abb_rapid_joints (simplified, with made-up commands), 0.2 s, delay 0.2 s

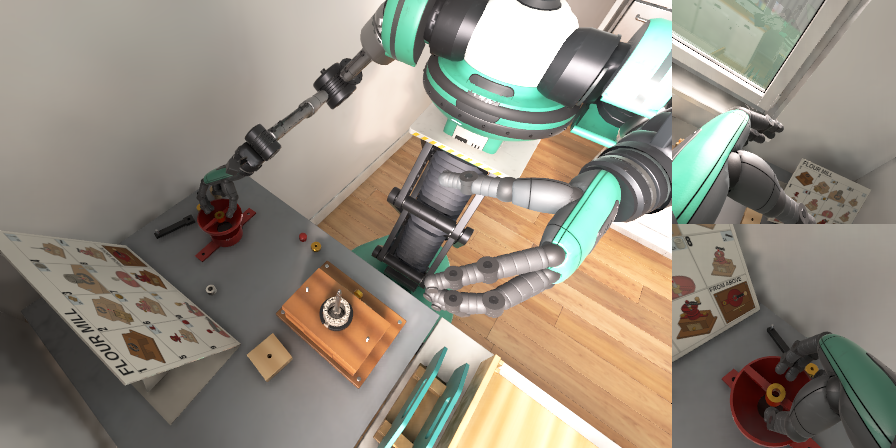R joints 0 36 -1 106 3 -74 90, 488 -417 103, 38 15 -91, 35 -94 0, 40, tips 15 19 124, 24 74 125, 6 74 125, -10 40 66, -21 39 60. L joints 65 49 -37 117 -124 61 -74, 534 79 535, 33 -88 -35, -93 -37 4, 96, tips 15 12 123, 21 -106 124, 4 -106 125, -13 -107 122, -28 -104 102. Torso joints 368. Base. Camera 733 87 775, -48 -30 -82, -59 81 5
T_ROB_R: MoveAbsJ [-0.3,36.1,-0.6,106.5,3.3,-73.9,89.5], v10, fine, tool0;
T_ROB_R: g_MoveTo 39.9;
T_ROB_R: Set_thumb [15.1,19.2,123.9];
T_ROB_R: Set_index [23.6,74.1,125.0];
T_ROB_R: Set_middle [5.9,74.2,124.8];
T_ROB_R: Set_ring [-9.7,40.1,66.3];
T_ROB_R: Set_little [-21.4,38.9,60.1];
T_ROB_L: MoveAbsJ [64.7,49.0,-36.8,117.4,-124.3,60.6,-73.7], v10, fine, tool0;
T_ROB_L: g_MoveTo 96.0;
T_ROB_L: Set_thumb [15.1,12.0,123.1];
T_ROB_L: Set_index [21.1,-105.6,124.2];
T_ROB_L: Set_middle [4.0,-106.2,125.3];
T_ROB_L: Set_ring [-12.6,-106.9,121.5];
T_ROB_L: Set_little [-28.1,-104.4,102.2];
Set_torso [367.7];
Set_base [0.0,0.0,0.0];

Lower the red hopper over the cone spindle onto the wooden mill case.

T_ROB_R: MoveAbsJ [-0.1,35.0,-1.6,104.2,1.9,-71.8,90.1], v50, fine, tool0;
T_ROB_R: g_MoveTo 40.3;
T_ROB_R: Set_thumb [15.2,18.9,123.9];
T_ROB_R: Set_index [23.6,74.2,125.0];
T_ROB_R: Set_middle [5.9,74.3,124.8];
T_ROB_R: Set_ring [-10.5,40.1,65.9];
T_ROB_R: Set_little [-21.2,38.9,60.2];
